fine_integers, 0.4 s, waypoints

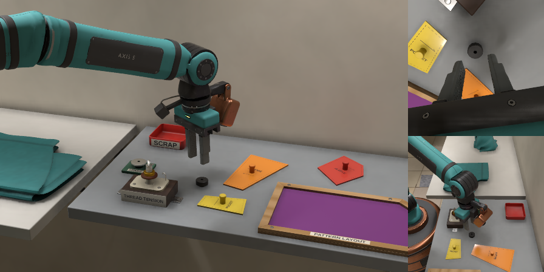R 557 -389 81, 5 -3 -100, 58 81 0, 35. Camera -817 -780 758, 88 24 -40, 27 -96 0
55725,-38947,8091,9404,29397,-273,3528

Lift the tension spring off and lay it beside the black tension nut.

50114,-32272,12066,8808,27543,-1159,3229
